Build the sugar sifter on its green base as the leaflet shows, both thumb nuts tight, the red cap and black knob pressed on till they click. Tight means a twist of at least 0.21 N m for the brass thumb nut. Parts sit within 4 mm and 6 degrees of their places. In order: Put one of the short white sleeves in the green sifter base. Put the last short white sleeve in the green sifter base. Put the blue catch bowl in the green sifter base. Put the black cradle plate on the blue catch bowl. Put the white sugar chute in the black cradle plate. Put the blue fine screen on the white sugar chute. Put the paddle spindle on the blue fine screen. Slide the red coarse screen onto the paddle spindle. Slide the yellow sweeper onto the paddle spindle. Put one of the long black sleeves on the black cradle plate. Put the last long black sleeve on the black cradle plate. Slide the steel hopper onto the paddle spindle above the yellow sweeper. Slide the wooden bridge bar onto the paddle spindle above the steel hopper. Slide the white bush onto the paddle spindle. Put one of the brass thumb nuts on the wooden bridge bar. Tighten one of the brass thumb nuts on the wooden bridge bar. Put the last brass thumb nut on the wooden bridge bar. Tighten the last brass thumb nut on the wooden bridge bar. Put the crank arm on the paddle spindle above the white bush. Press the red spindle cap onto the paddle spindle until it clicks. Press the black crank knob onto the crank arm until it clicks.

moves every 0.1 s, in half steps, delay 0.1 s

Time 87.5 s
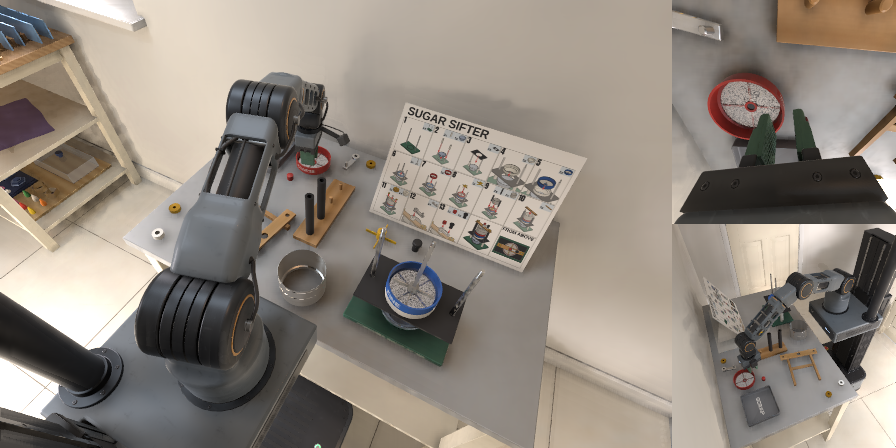C551 R493671446500600500479500402024e480584371

R502500501
hold
hold
R501526498
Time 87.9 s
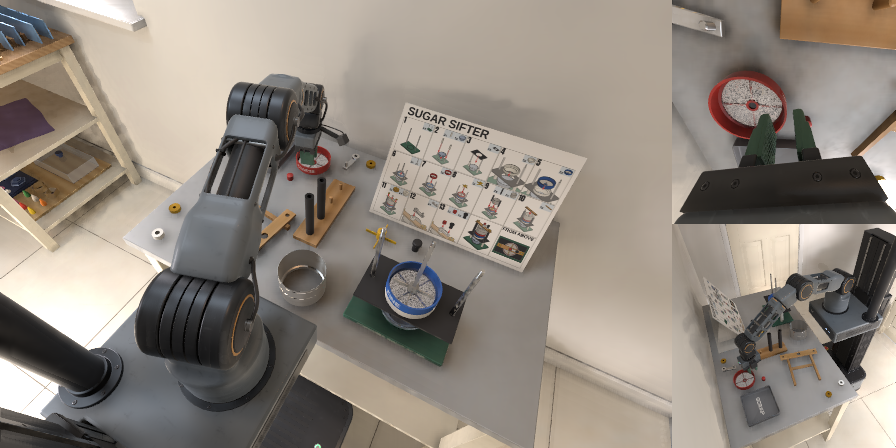C551 R493671446500600500479500402024e479585371

R503552500
R502556501
R500544500
R498524499
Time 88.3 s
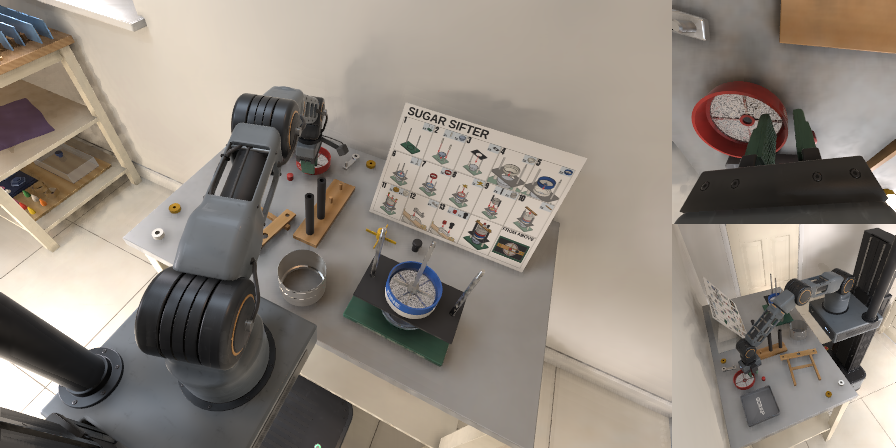C551 R493682446500600500479500402024e480592373

R500508500
hold
hold
R500500500500500500476
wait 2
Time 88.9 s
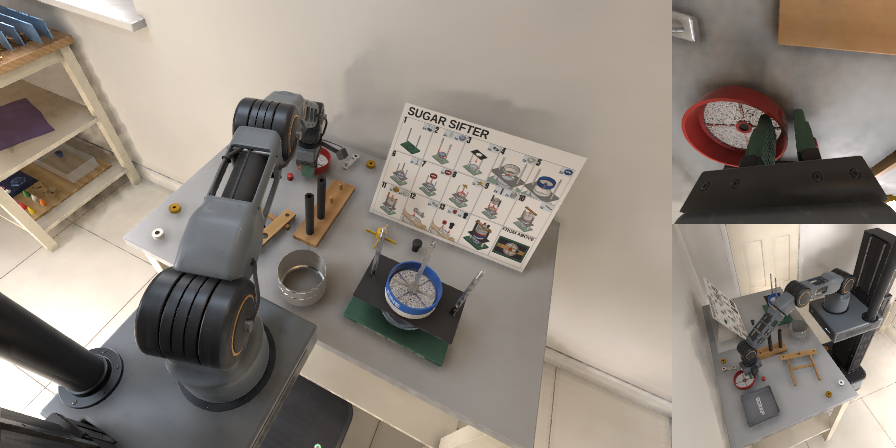C551 R493683446500600500479500402024e480593373

hold
hold
hold
hold
